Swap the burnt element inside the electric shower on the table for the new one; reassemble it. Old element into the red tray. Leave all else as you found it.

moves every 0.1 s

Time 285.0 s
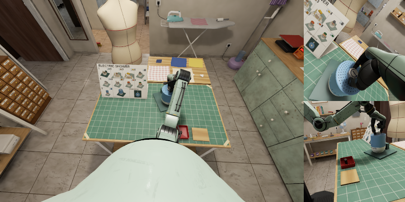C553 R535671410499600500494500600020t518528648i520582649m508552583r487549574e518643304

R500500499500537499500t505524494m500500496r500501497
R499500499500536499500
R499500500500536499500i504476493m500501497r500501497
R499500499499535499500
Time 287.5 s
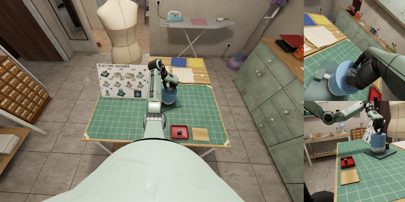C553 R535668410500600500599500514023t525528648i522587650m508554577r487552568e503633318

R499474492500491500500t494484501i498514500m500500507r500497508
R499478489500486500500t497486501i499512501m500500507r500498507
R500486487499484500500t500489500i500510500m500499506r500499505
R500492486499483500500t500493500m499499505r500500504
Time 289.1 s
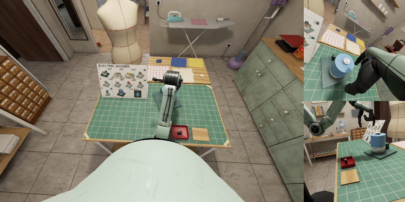C553 R534653387501600500540500591053t519507649i520606650m508552590r487549580e511651293

R500497487500483501500
R500497489500486501500
R500498494500493500500
hold
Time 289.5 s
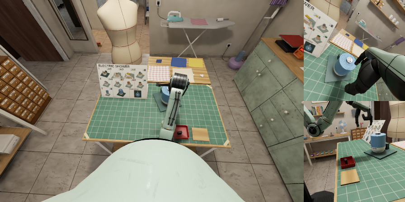C553 R533652383501600500521499598053t519507649i520606650m508552590r487549580e513652291

hold
hold
hold
hold
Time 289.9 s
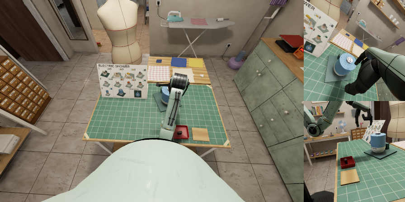C553 R533652383501600500522500598053t519507649i520606650m508552590r487549580e514652291

hold
hold
hold
hold
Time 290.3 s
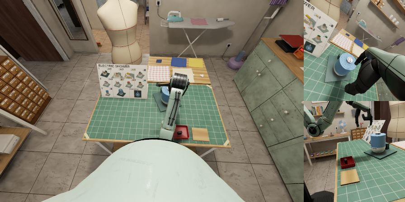C553 R534652383501600500522500598053t519507649i520606650m508552590r487549580e514652291

hold
hold
hold
hold
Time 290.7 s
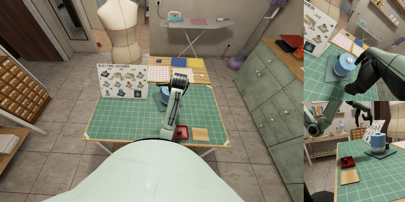C553 R533652383501600500522500598053t519507649i520606650m508552590r487549580e513652291

done
